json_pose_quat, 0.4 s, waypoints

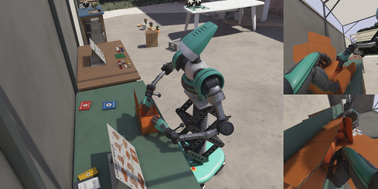R 442 -115 32, 60 -1 -80, 5 100 2, 0, tips 16 34 107, 20 48 106, 6 45 63, -10 43 56, -22 42 50. L 367 110 89, -4 -87 -49, -54 43 -72, 73, tips 14 -3 125, 21 -91 125, 4 -92 126, -15 -93 121, -27 -92 108. Base. Camera 721 1332 1122, -16 -83 -53, -97 24 -8
{"right": {"position": [0.442, -0.115, 0.032], "rotation": [0.318, 0.027, 0.948, 0.004], "gripper": 0.000, "thumb": [0.016, 0.034, 0.107], "index": [0.020, 0.048, 0.106], "middle": [0.006, 0.045, 0.063], "ring": [-0.010, 0.043, 0.056], "little": [-0.022, 0.042, 0.050]}, "left": {"position": [0.367, 0.110, 0.089], "rotation": [0.161, 0.234, -0.831, 0.479], "gripper": 0.073, "thumb": [0.014, -0.003, 0.125], "index": [0.021, -0.091, 0.125], "middle": [0.004, -0.092, 0.126], "ring": [-0.015, -0.093, 0.121], "little": [-0.027, -0.092, 0.108]}, "base": [0.000, 0.000, 0.000]}

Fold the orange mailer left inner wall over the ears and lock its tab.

{"right": {"position": [0.442, -0.116, 0.022], "rotation": [0.314, 0.021, 0.949, 0.004], "thumb": [0.020, 0.050, 0.095], "index": [0.024, 0.030, 0.091]}, "left": {"position": [0.357, 0.127, 0.083], "rotation": [0.065, 0.105, -0.923, 0.364], "gripper": 0.071, "thumb": [0.012, -0.004, 0.124], "index": [0.021, -0.092, 0.126], "middle": [0.004, -0.090, 0.125], "ring": [-0.015, -0.089, 0.121], "little": [-0.028, -0.094, 0.108]}, "base": [0.000, 0.000, -0.001]}
